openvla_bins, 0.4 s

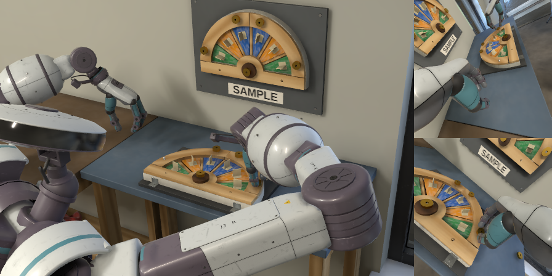R 140 110 1538, 6 86 50, 33 -49 81, 16, tips 22 41 152, 33 77 154, 9 77 154. L -262 -39 1783, 5 87 49, -99 0 11, 32, tips 22 -32 154, 34 -84 155, 9 -84 155. Camera 1755, -5 -88 -48

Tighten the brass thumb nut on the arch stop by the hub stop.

128 128 127 128 128 128 42 127 122 130 129 131 129 128 130 130 128 128 128 128 128 128 69 128 128 128 128 128 128 128 128 128
